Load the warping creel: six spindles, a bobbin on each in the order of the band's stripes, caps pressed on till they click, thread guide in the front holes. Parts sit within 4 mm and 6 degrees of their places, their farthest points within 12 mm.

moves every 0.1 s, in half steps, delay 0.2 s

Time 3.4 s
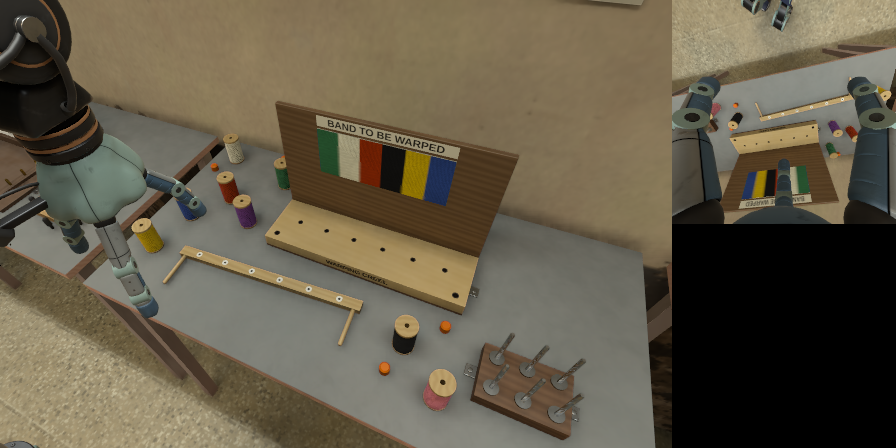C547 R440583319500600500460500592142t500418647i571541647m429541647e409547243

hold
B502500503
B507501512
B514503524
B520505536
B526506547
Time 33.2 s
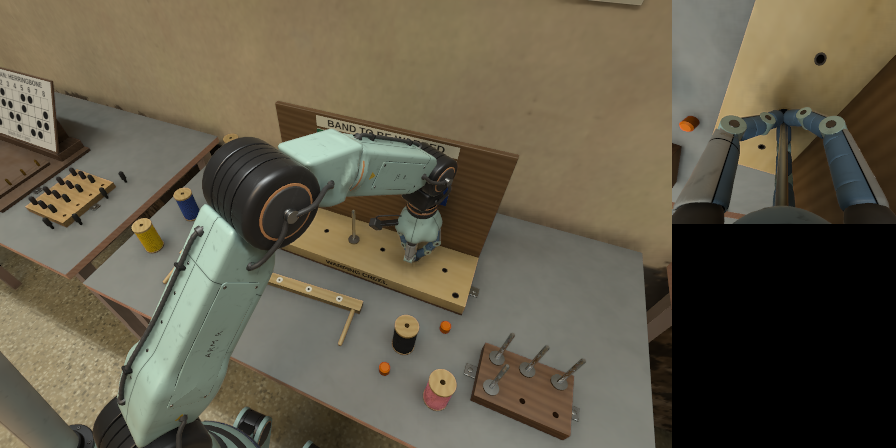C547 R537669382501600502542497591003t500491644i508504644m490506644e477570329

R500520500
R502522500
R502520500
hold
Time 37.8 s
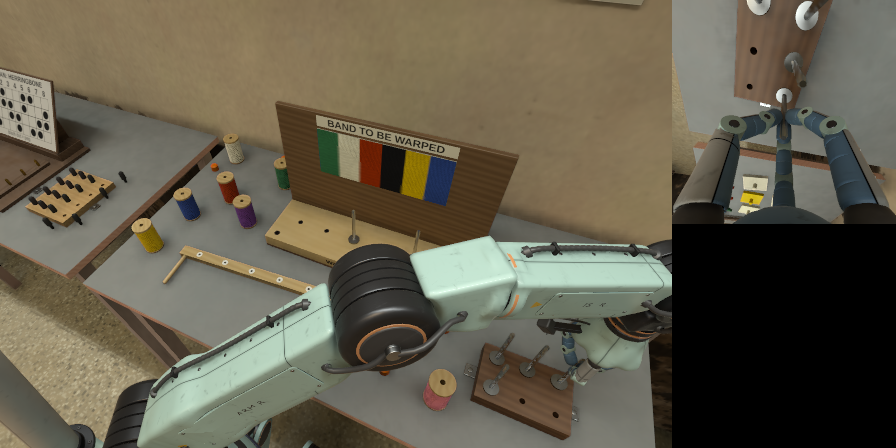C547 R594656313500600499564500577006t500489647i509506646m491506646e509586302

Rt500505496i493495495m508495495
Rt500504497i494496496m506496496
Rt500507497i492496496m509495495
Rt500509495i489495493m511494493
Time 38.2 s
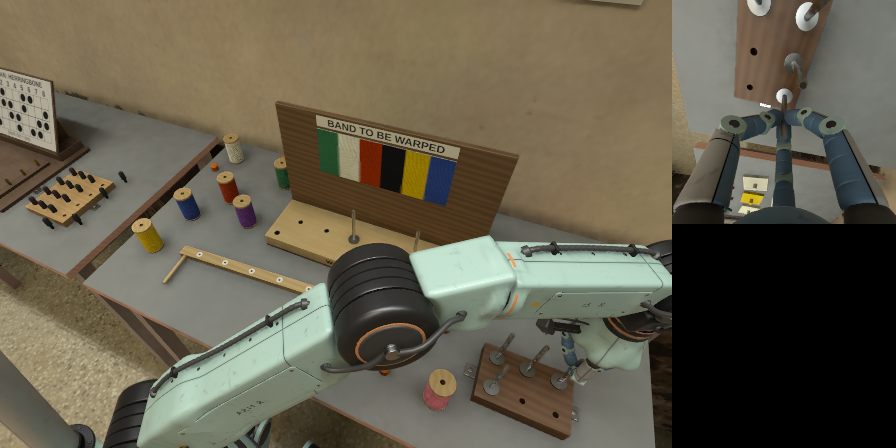C547 R594656313500600499564500577003t500490645i508504645m492504645e509586302

Ri488494493m512494493
R500496500t500509495
R500470500
R499446506
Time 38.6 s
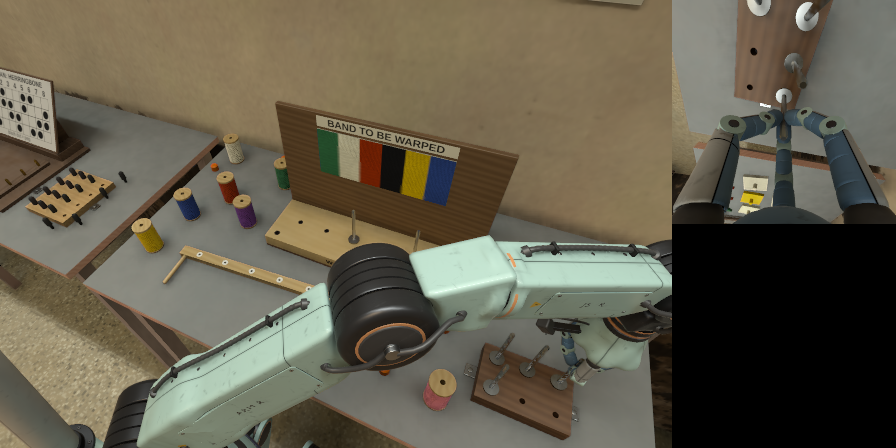C547 R594656313500600499564500577003t500490645i508504645m492504645e509586302

R485446532500496500500
R471464561500490500500
R459480581500486500500
R455492589500486500500
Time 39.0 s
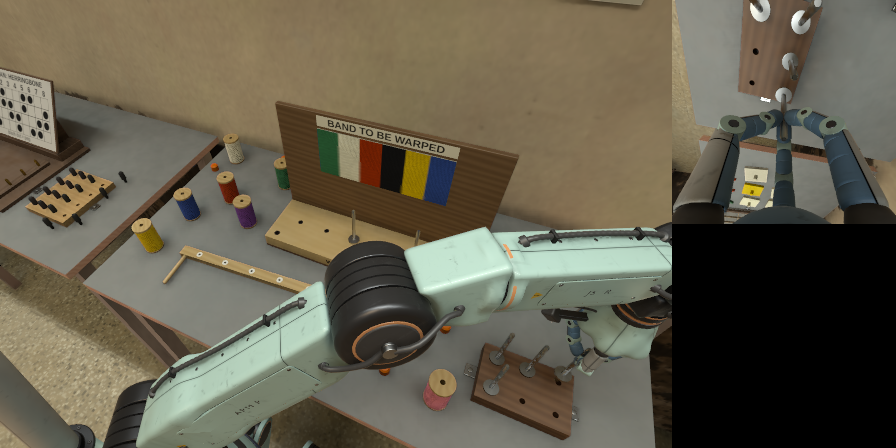C547 R592647318500600499562500578003t500490645i508504645m492505645e506583305

R451496590500486502500
R448498585502484502500
R442496582502484500500
R439496579500484500500
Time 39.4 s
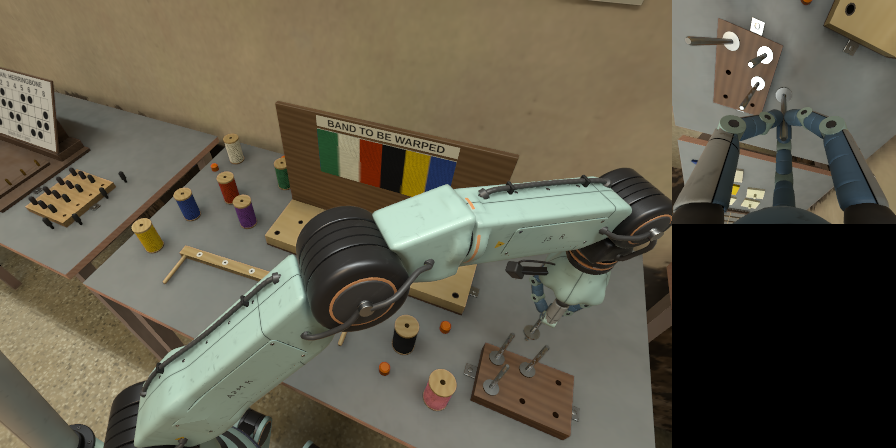C547 R582645337500600499553501584003t500490645i508504645m492505645e499578313

R435496581500486500500
R437496579502490500500
R439496579502494500500
R444500576m512493492
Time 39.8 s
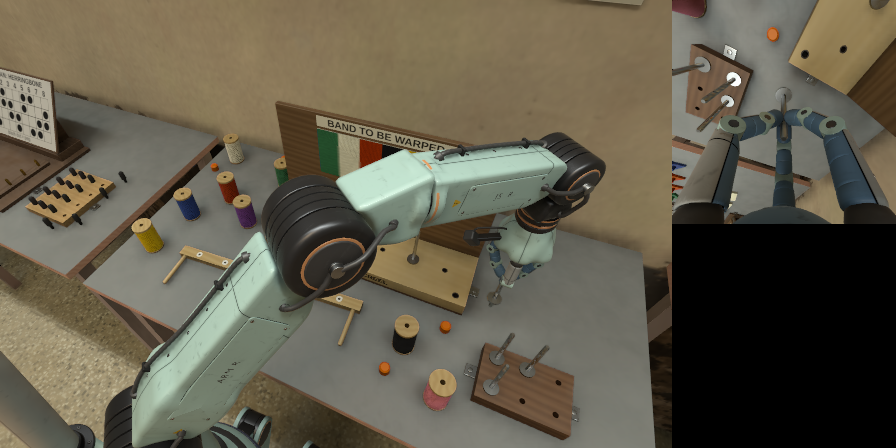C547 R568644354500600499544500590003t500490645i508504645m492505645e489573319

R454502566
R465504550500500502500
R483502525
R494502507
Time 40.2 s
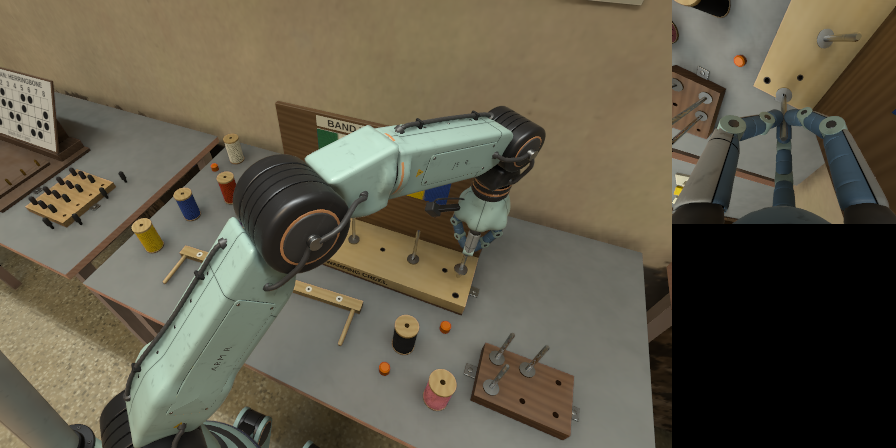C547 R557644370500600500542500591002t500490645i508504645m492504645e485572324

R500500500
hold
R500500502
R492504509500500498500
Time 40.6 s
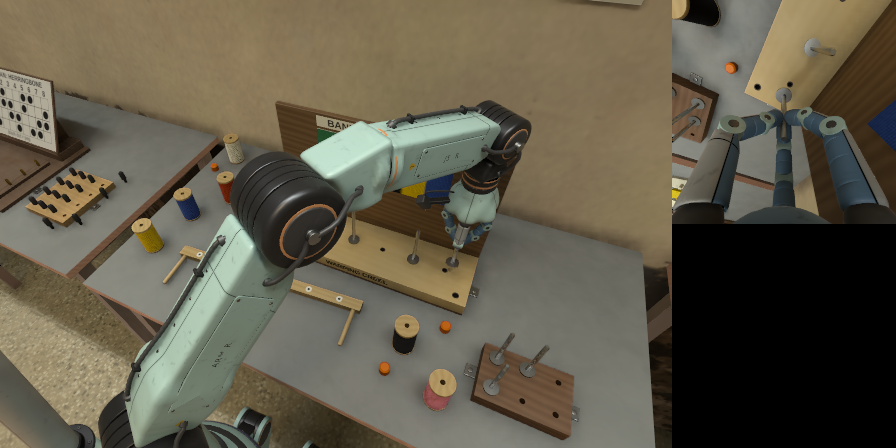C547 R556645372500600500542500591002t500490645i508504645m492504645e484573325

R486508518501500496500
R489508514501500496500
R497506505
R500506500
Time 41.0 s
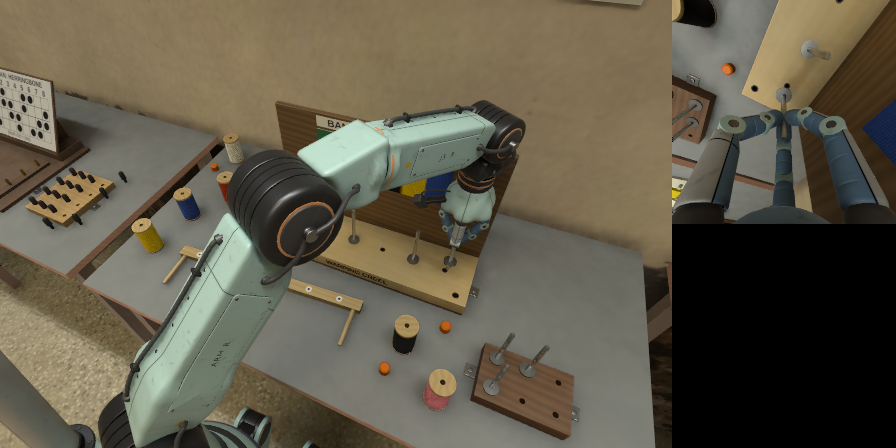C547 R554646374501600500542499591002t500490645i508504645m492504645e483572325

R500510500
R500510500
R500508500
R500506500
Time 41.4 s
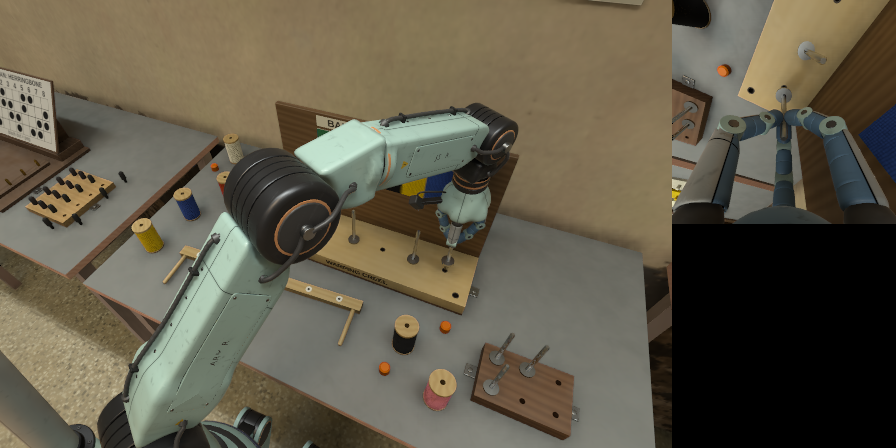C547 R554648374502600500542499591002t500490645i508504645m492504645e483572326

R500506500
hold
R500502500
hold
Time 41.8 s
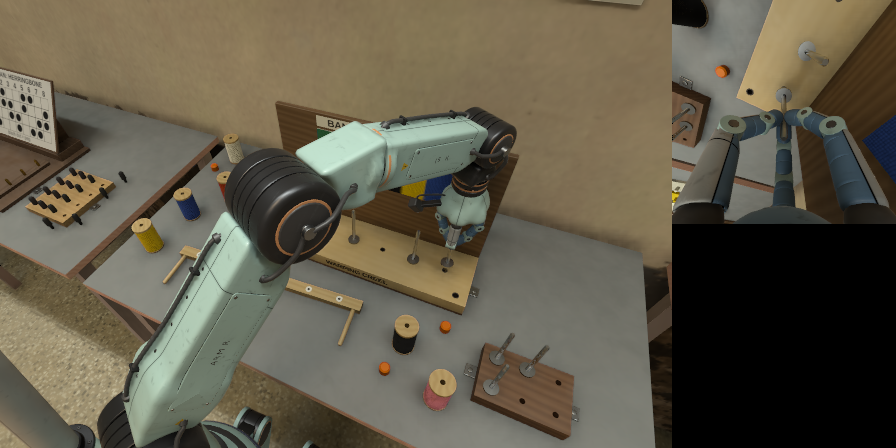C547 R554649374502600500542499591002t500490645i508504645m492504645e483572326

hold
R500512500
R500524498
R500530500
R500534500
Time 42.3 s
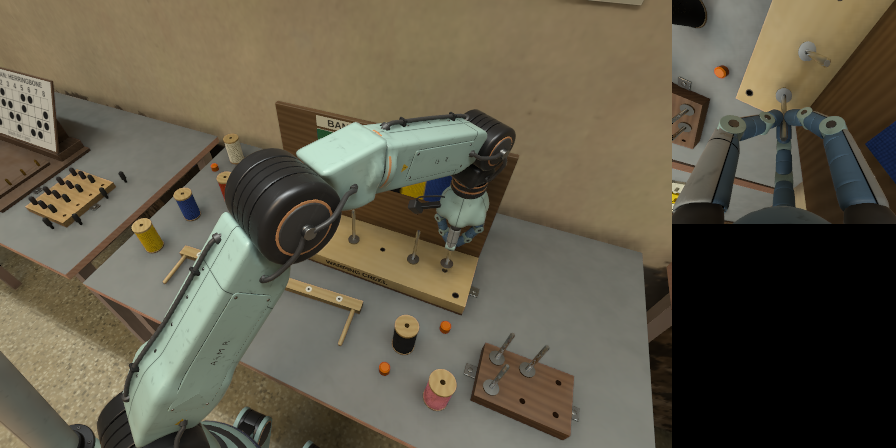C547 R554651374502600500542499591002t500490645i508504645m493504645e483572326

R500532500
R500528500
hold
R500510500
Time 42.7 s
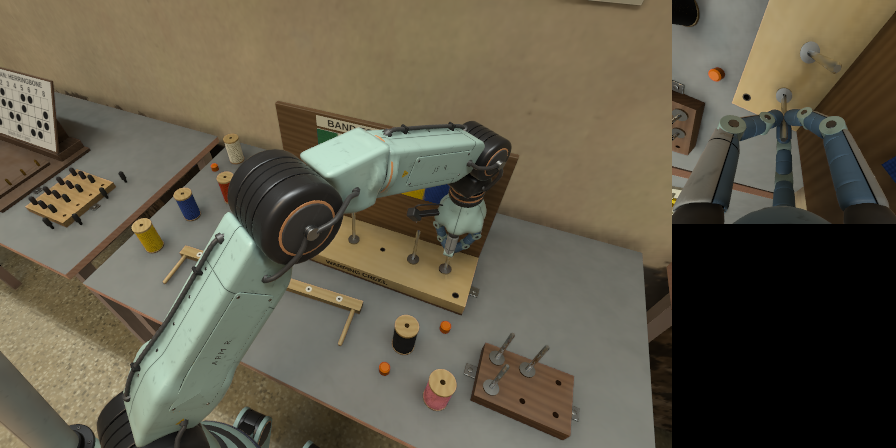C547 R554656374502600500542499591002t500490645i508504645m493504645e484573326

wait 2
R500506500t500504498i494496497m506496497
R500504500t500499500i499500500m501500500
Rt500498500i502501500m498501500
R500500500t500496500i504502500m497502500
R500470500t500489500i510506500m490506500
R503436495t500487501i513507501m486508501
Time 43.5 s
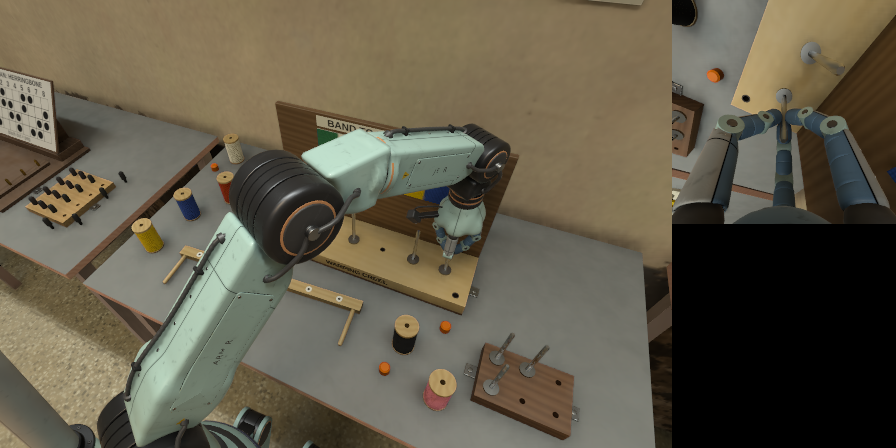C547 R554656374502600500542499591007t500488645i510506645m490506645e484573326

R512426470i510506501m489506501
R524434442
R535458419500504500500t500498501m498501501
R542482406500510502500
